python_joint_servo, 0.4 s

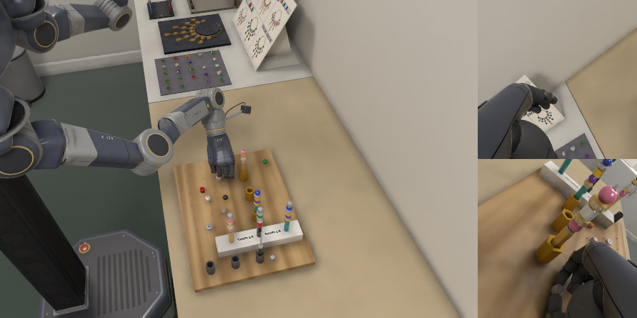R joints -21 58 -60 30 23 -104 138, 531 -24 16, 4 -3 -100, 0 -100 3, 3, tips 17 33 106, 18 59 108, 7 43 74, -10 41 66, -22 39 59. L joints 47 76 -28 93 51 -115 13, 505 339 416, 0 0 -100, -100 0 0, 96, tips 15 12 123, 21 -106 124, 4 -106 125, -13 -107 122, -28 -104 102. Torso joints 627. Base. Camera 390 -814 974, 15 65 -74, 97 -23 -1
right.servo_j([-0.374, 1.021, -1.049, 0.519, 0.395, -1.808, 2.417])
right.gripper.move(0.003)
right.move_thumb(0.017, 0.033, 0.106)
right.move_index(0.018, 0.059, 0.108)
right.move_middle(0.007, 0.043, 0.074)
right.move_ring(-0.010, 0.041, 0.066)
right.move_little(-0.022, 0.039, 0.059)
left.servo_j([0.823, 1.334, -0.482, 1.627, 0.898, -2.016, 0.226])
left.gripper.move(0.096)
left.move_thumb(0.015, 0.012, 0.123)
left.move_index(0.021, -0.106, 0.124)
left.move_middle(0.004, -0.106, 0.125)
left.move_ring(-0.013, -0.107, 0.122)
left.move_little(-0.028, -0.104, 0.102)
torso.move(0.627)
base.move(0.000, 0.000, 0.000)

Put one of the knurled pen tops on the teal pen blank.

right.servo_j([-0.313, 1.045, -1.038, 0.676, 0.382, -1.947, 2.404])
right.gripper.move(0.000)
right.move_thumb(0.018, 0.034, 0.104)
right.move_index(0.019, 0.056, 0.106)
right.move_middle(0.007, 0.043, 0.071)
right.move_ring(-0.010, 0.041, 0.063)
right.move_little(-0.021, 0.040, 0.057)
